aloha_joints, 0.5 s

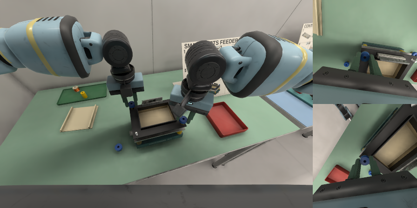R joints 121 32 -87 119 98 -93 -71, 397 -97 1014, 0 1 -100, 37 93 1, 26. L joints 132 28 -102 104 104 -83 84, 470 100 1014, 1 0 -100, 19 -98 0, 25. Torso joints 430. Base. Head 0 49. Camera 179 0 1337, 66 0 -75, 0 -100 0
[2.297, 0.492, -1.776, 1.811, 1.808, -1.455, 1.471, 0.23, 2.112, 0.562, -1.518, 2.079, 1.715, -1.615, -1.235, 0.23, 0.430, 0.000, 0.000, 0.000, -0.001, 0.849]

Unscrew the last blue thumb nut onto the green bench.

[2.373, 0.478, -1.865, 1.810, 1.868, -1.388, 2.609, 0.13, 2.069, 0.561, -1.469, 2.081, 1.696, -1.657, -2.395, 0.12, 0.431, 0.000, 0.000, 0.000, -0.001, 0.849]
